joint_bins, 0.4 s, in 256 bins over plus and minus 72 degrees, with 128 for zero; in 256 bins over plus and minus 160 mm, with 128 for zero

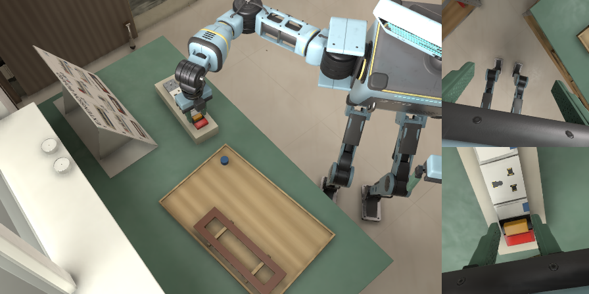R joints 119 119 -87 103 -89 91 -63, 228 -674 72, -1 -1 -100, -73 69 0, 45. L joints 148 15 -88 91 -65 98 -102, 462 16 259, 0 0 -100, 0 -100 0, 110. Torso joints 337. Base. Camera 1002 -358 1204, -50 -16 -85, -23 97 -4

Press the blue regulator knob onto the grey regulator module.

130 125 136 131 129 138 134 104 128 128 128 128 128 128 128 255 129 128 128 128
